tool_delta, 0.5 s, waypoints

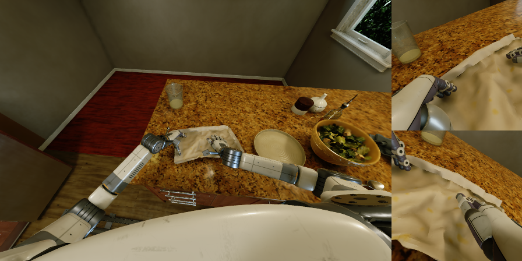R 99 668 343, -18 98 5, 4 -4 100, 29, tips 56 104 74, 26 143 97, 4 153 102, -18 145 97, -40 123 85. L -79 647 388, 38 93 -1, -17 6 -98, 96, tips 15 12 123, 21 -104 125, 4 -105 125, -12 -107 121, -28 -103 103. Base. Head -9 53. Camera 1598, 0 80 60, 100 0 0

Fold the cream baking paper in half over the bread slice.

R500499500t500500500i500500500m500500500r500500500 L506502492502497495500t500498500i500500500m500500500r500502500l500499499 B500500500 E499500
